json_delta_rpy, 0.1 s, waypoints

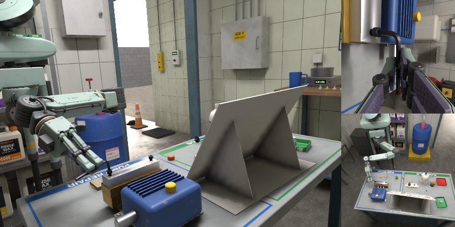R 804 -105 137, 86 11 -49, 50 -7 86, 5. Base. Camera 1292 -413 361, -60 77 -20, 80 60 -6

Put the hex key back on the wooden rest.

{"arm": {"position": {"x": -0.2, "y": 3.4, "z": 10.6}, "rotation": {"roll": -5.2, "pitch": -0.1, "yaw": -0.1}, "grip": 0.00}, "base": {"forward": -0.1, "left": -0.3, "turn_left": 0.0}}
